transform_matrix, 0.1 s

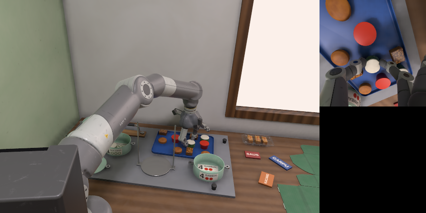R 705 -437 44, 5 -5 -100, 68 -73 7, 32, tips 0 -29 176, 30 125 157, 0 26 179, -30 125 157. Base. Camera -344 -183 777, 89 -9 -45, -9 -100 1
matrix: 0.727 0.685 0.049 0.705 0.687 -0.725 -0.050 -0.437 0.001 0.070 -0.998 0.044; gripper: 0.032; thumb: 0.000 -0.029 0.176; index: 0.030 0.125 0.157; middle: 0.000 0.026 0.179; ring: -0.030 0.125 0.157
base: 0.000 0.000 0.000

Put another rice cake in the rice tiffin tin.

gripper: 0.017; thumb: 0.000 -0.027 0.175; index: 0.030 0.123 0.159; middle: 0.000 0.023 0.178; ring: -0.030 0.123 0.159
